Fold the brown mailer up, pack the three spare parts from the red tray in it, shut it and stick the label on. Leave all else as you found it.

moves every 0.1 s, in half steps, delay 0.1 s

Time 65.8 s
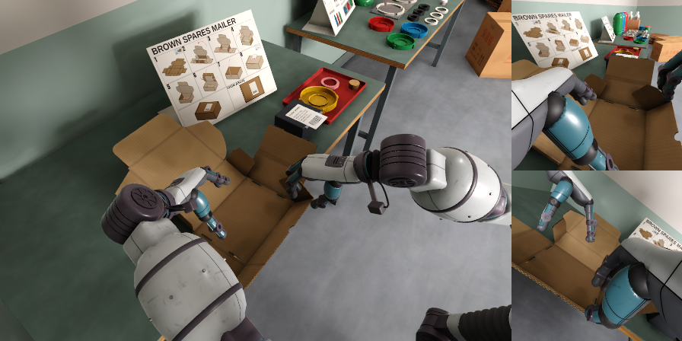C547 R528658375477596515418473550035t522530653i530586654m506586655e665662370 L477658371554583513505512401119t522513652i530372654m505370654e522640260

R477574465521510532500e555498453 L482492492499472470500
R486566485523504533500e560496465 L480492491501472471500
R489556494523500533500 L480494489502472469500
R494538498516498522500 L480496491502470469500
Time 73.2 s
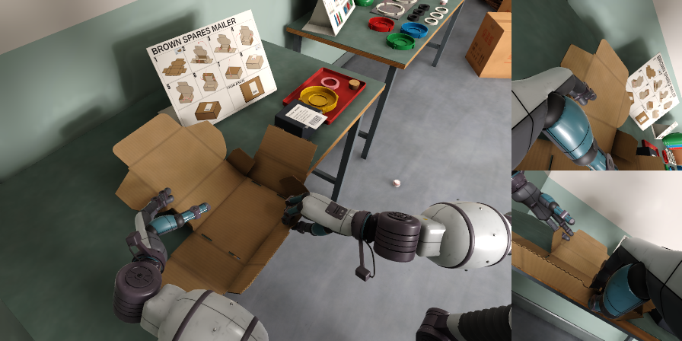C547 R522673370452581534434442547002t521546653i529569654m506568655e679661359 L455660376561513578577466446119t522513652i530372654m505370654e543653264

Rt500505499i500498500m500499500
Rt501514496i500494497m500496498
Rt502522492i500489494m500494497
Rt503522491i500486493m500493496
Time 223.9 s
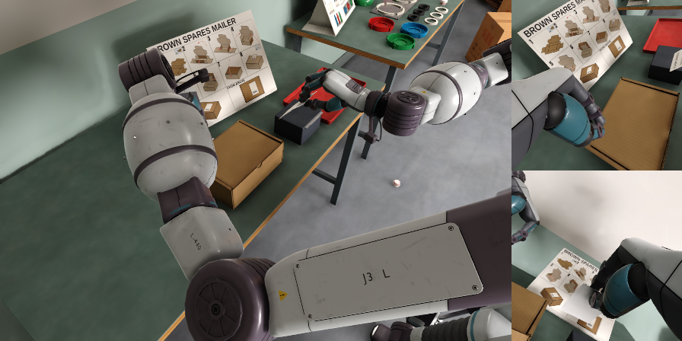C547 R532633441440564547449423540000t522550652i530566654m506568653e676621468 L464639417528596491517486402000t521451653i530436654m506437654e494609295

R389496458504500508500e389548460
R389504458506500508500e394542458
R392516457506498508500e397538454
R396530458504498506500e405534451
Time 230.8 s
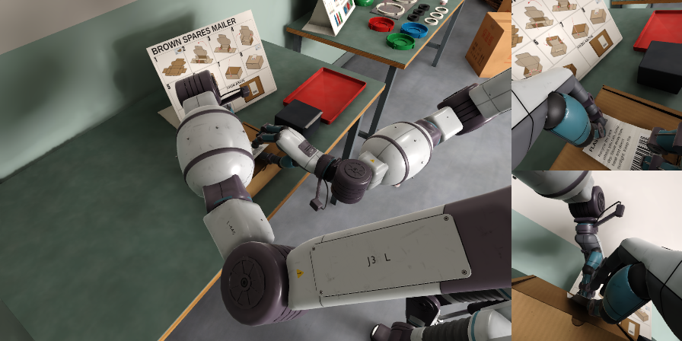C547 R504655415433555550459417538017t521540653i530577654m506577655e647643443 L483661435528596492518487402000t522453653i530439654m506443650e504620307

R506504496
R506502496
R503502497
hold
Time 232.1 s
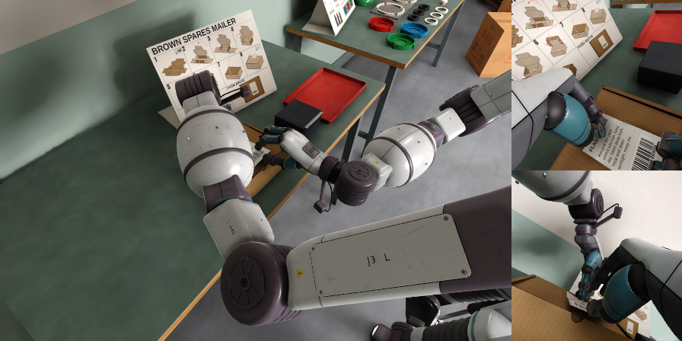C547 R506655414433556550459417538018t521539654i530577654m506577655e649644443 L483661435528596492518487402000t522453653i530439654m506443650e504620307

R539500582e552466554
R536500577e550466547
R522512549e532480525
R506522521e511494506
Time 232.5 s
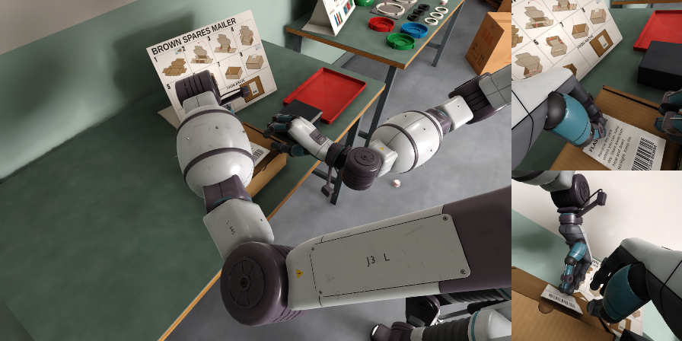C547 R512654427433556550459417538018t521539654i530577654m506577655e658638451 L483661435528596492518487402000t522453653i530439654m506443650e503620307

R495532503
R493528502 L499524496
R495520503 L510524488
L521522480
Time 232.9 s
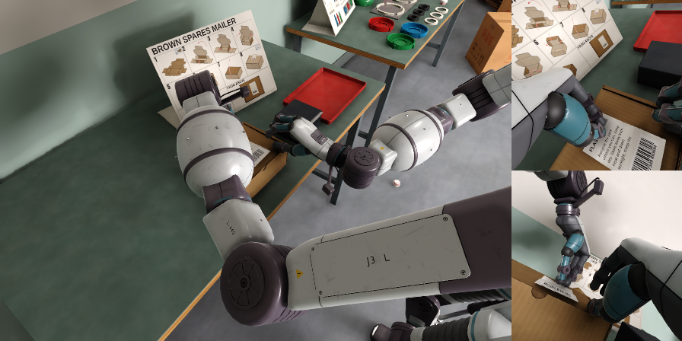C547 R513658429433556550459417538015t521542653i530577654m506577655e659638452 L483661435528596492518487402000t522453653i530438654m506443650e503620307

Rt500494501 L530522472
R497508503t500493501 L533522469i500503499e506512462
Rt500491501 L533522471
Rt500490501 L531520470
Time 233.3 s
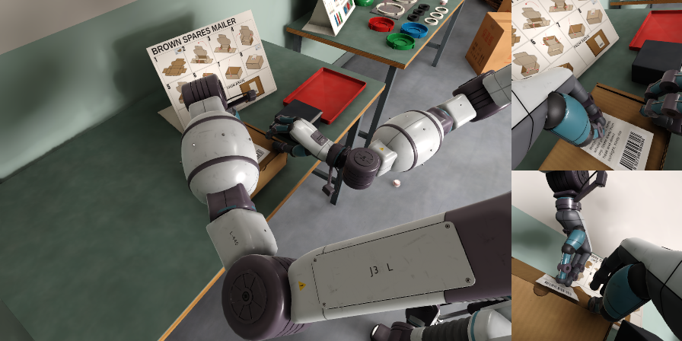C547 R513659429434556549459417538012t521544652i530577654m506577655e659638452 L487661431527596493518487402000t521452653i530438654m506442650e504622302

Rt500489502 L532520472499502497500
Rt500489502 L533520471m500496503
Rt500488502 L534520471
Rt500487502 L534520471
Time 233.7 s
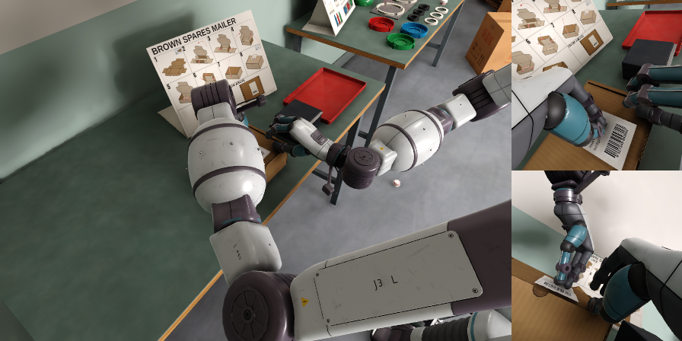C547 R513659430434556549459417538014t521543652i530577654m506577655e659638452 L493661427527596493517488402000t521451653i530437654m506442651e505623296

L533518471
Rt500486502 L530516472
Rt500486503 L530516472
Rt500485503 L531514474
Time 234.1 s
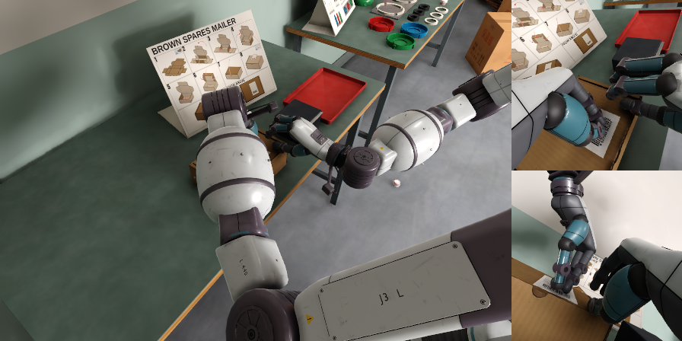C547 R513659430434556549459417538015t522542652i530577654m506577655e659638452 L499661421527596493517488402000t521451653i530437654m506442650e507625290

L521514481
Rt500485502 L506514494
Rt500484502 L489514509t500497499i500501499m500495503
L475512519
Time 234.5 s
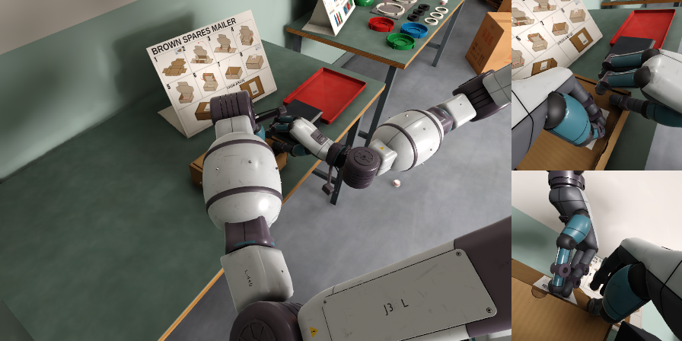C547 R513658430433556549459417538015t522541653i530577654m506577655e659638452 L502661418527596493517488402000t521451653i530437654m506442650e508626286

Rt500483503 L462510528t500495499i500501500
L459510531t500493498i499503499m499495504
L461510531
Rt500483502 L461510530
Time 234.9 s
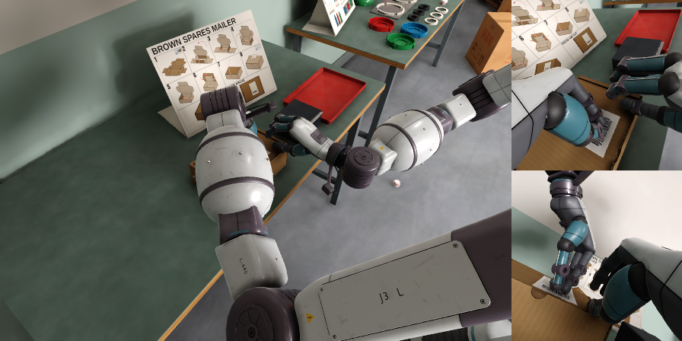C547 R513658430433556550459417538016t522540653i530577654m506577655e659638452 L497661423528596492517487402000t522452653i530438654m507443650e506624292

L459510529i500503499
Rt499482502 L459510529t501493498
L459510531
L464510528
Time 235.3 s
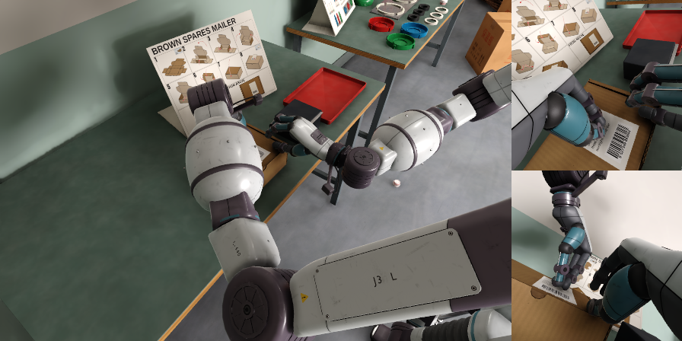C547 R513658430433556550459417538016t522540653i530577654m506577655e659638452 L490661428528596492517487402000t521452653i530438654m506444650e504622299

L475512519
Rt499482503
hold
Rt499481503 Lm500494503
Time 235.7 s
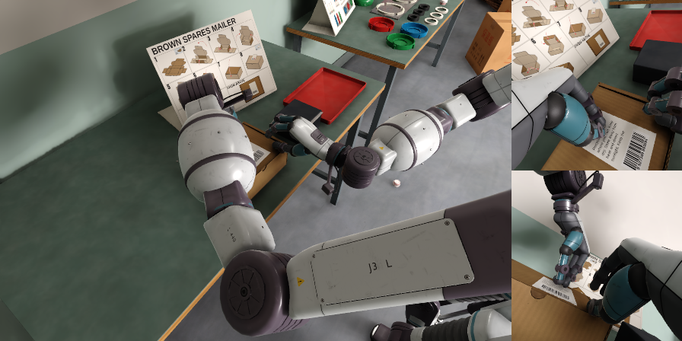C547 R513658430433556550459417538017t522540653i530577654m506577655e659638452 L485661432528596492517487402000t522452653i530438654m506444650e504621304

hold
hold
R501490498 L496488501
R509466497t499479502i500502500m500502500 L496460499t500494498i500502499m499494504
R528440505t499477501i500505500m500505500e522480524 L495422490t499510502i500487503m499483506
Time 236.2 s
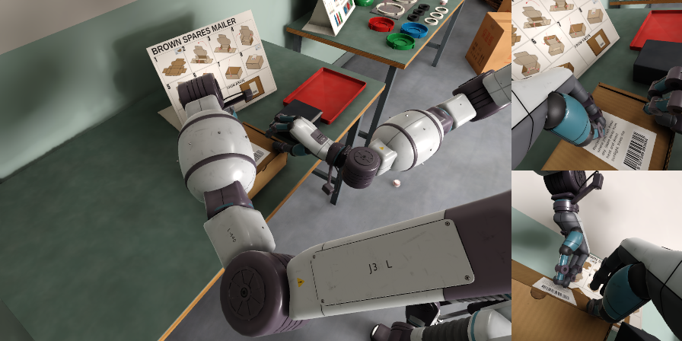C547 R513658430433556550459417538019t522538654i530577654m506577655e659638452 L485660432528596492517487402000t522451653i530437654m506442651e503621304

R552426515t499482498i500508500m500509500e539466536 L494400473500502500500t500537504i501458505m499460507
R567426526t500500498i500510500m500511500e556456543 L490402446t499552501i502443501m500438501
R573438534t501506498i500511500m500511500e566452542 L486418426t501551497i500453497m501451498
R571448546t501505499i500511500m500511500e572446544 L481434410t501532495i499474495
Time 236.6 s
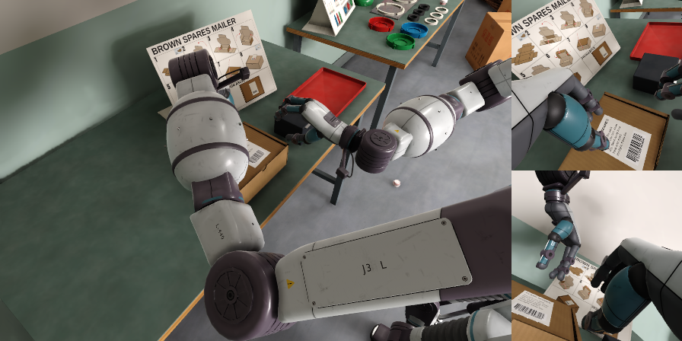C547 R521644432433556550459417538050t521515654i530585654m506585655e667632458 L483642427527596492516487402061t521481657i531399659m505401660e498615300

R568458551t500498500i500511500m500511500e571442542 L477444400i499484496m500488497
R543476537t500492500i500511500m500511500 L475454393
R519492514t500489500i500511500m500511500 L478464398t500502499
Rt500489500i500511500m500511500 L484480432
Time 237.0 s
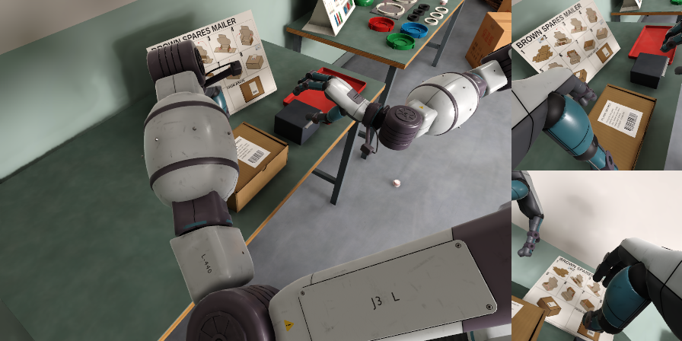C547 R534635441433556549459417538061t521517653i530599654m506599655e680621466 L479630408527596492516488402119t522513652i530373654m506371655e495610283

Rt500489500i500511500m500511500
Rt500489500i500511500m500511500
Rt500488500i500511500m500511500
Rt500488500i499511500m500511500
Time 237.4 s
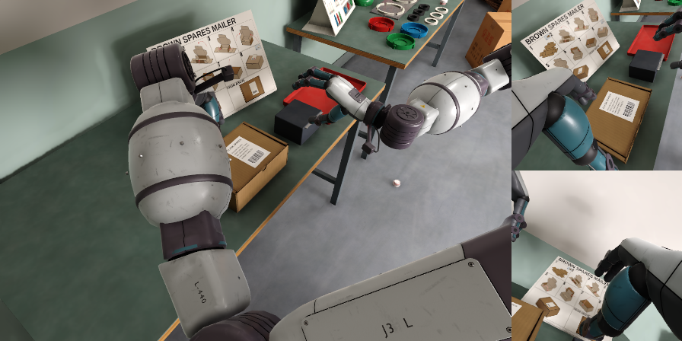C547 R534635441433556550459417538089t521504653i530613655m506613655e680621466 L477627399528596492516487402119t522514652i530372654m506370654e495608276

Rt500489500i499508501m500511500
Rt501491499i500510499m500510500
R501502496i500506499 L501506496
R503502497t500496499 L501506496
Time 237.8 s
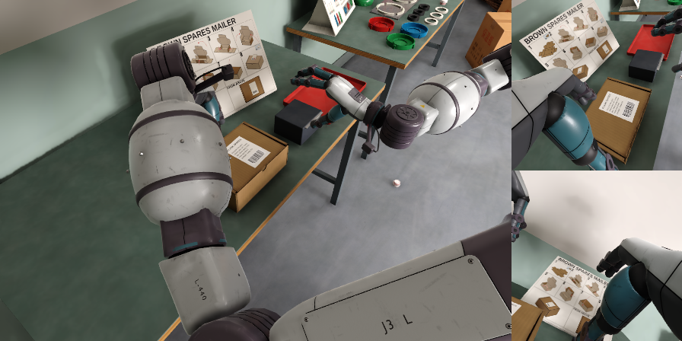C547 R534635441433556550459417538116t521490653i530626655m506627655e680622466 L478627400528596492516487402119t522514652i530372654m506370654e495608276

hold
hold
hold
hold
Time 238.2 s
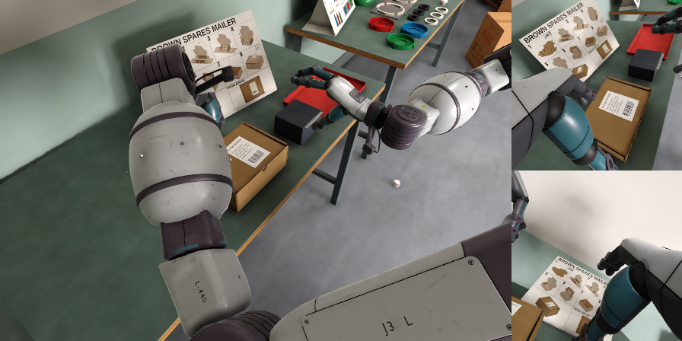C547 R535635441433556550459417538119t521486652i530630654m506630655e680622466 L478627399528596492516487402119t522514652i530372654m506370654e495608275

hold
hold
L500502500
hold
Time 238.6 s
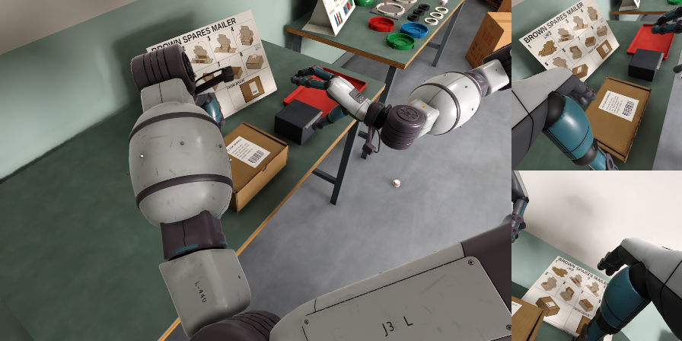C547 R535635441434556550459417538119t521486652i530630654m506630655e680622466 L478627399528596491516487402119t522514652i530372654m506370654e495609275

hold
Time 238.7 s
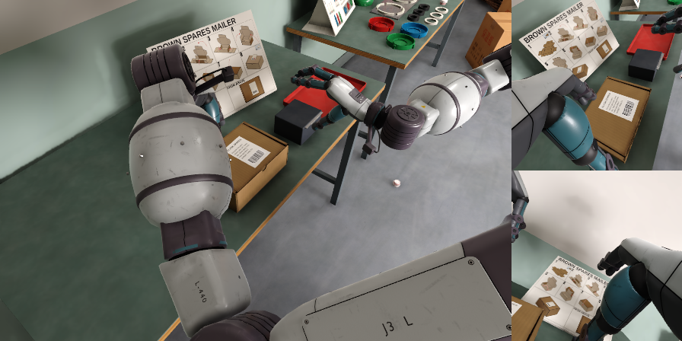C547 R535635441434556550459417538119t521486652i530630654m506630655e680622466 L478627399528596491516487402119t522514652i530372654m506370654e495609276

hold
hold
hold
hold
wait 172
done
